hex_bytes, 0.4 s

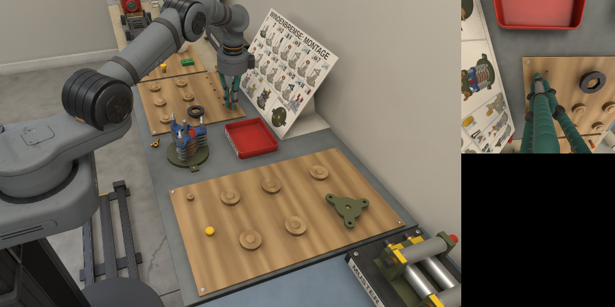R 12 670 981, -1 100 0, -45 0 -89, 14. Base. Camera 1549, 1 68 73, 100 -1 0

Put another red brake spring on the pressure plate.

80180078A800800800FFE800800800
